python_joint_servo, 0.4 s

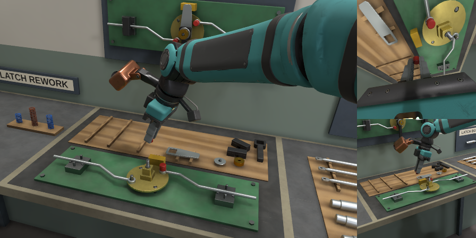R joints -38 -7 115 16 57 -50, 475 394 89, 6 34 -94, -99 15 -1, 16. Camera -164 187 480, 87 18 -45, 23 -97 5
arm.servo_j([-0.671, -0.117, 2.011, 0.277, 0.995, -0.872])
arm.gripper.move(0.016)

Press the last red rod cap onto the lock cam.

arm.servo_j([-0.795, -0.208, 2.103, 0.317, 1.046, -1.034])
arm.gripper.move(0.000)
